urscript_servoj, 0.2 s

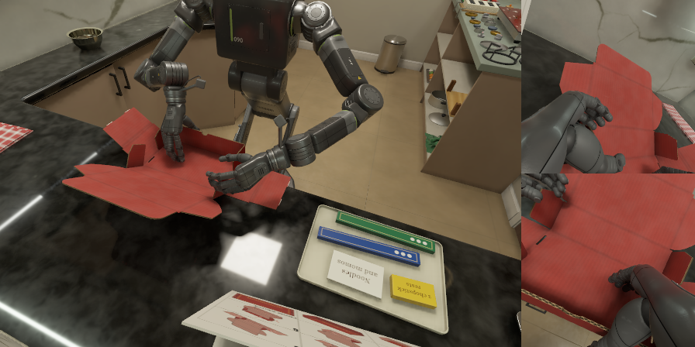R joints 46 23 -48 108 34 -89 64, 469 -34 31, -15 30 -94, 99 -1 -16, 96, tips 15 -9 124, 21 106 124, 4 107 125, -13 106 122, -28 103 103. L joints 51 45 -54 81 120 -30 19, 589 134 104, -2 -95 -31, -100 1 4, 50, tips 15 -14 125, 21 -79 126, 4 -80 125, -12 -81 122, -27 -82 109. Torso joints 291. Base. Camera 1055 417 621, -67 -23 -71, -37 93 4
servoj([0.7970, 0.4061, -0.8464, 1.8919, 0.6012, -1.5447, 1.1144]) # right
rq_move(0) # right
set_thumb([0.015, -0.009, 0.124]) # right
set_index([0.021, 0.106, 0.124]) # right
set_middle([0.004, 0.107, 0.125]) # right
set_ring([-0.013, 0.106, 0.122]) # right
set_little([-0.028, 0.103, 0.103]) # right
servoj([0.8889, 0.7863, -0.9412, 1.4066, 2.1010, -0.5198, 0.3267]) # left
rq_move(121) # left
set_thumb([0.015, -0.014, 0.125]) # left
set_index([0.021, -0.079, 0.126]) # left
set_middle([0.004, -0.080, 0.125]) # left
set_ring([-0.012, -0.081, 0.122]) # left
set_little([-0.027, -0.082, 0.109]) # left
set_torso([0.291])
set_base([0.000, 0.000, 0.0000])

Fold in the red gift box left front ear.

servoj([0.7882, 0.4031, -0.8393, 1.8568, 0.6414, -1.5366, 1.0989]) # right
set_thumb([0.015, -0.007, 0.124]) # right
set_middle([0.004, 0.106, 0.125]) # right
set_ring([-0.016, 0.110, 0.121]) # right
set_little([-0.028, 0.104, 0.103]) # right
servoj([0.8228, 0.8601, -0.9257, 1.5497, 2.0816, -0.4437, 0.3324]) # left
rq_move(122) # left
set_thumb([0.015, -0.014, 0.124]) # left
set_ring([-0.013, -0.080, 0.121]) # left
set_little([-0.027, -0.082, 0.110]) # left
set_base([0.000, 0.000, -0.0003])
